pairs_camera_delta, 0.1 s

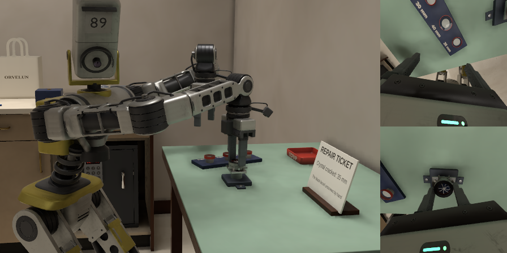R 131 92 1337, -1 98 19, 41 18 -90, 45. L 46 -23 1534, -1 98 20, -39 18 -90, 110. Base. Camera 419, 1 -98 -20

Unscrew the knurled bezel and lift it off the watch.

R: grip=+15 | L: position x=+0 y=+0 z=+0 | base forward=+0 left=+0 turn_left=+0.0
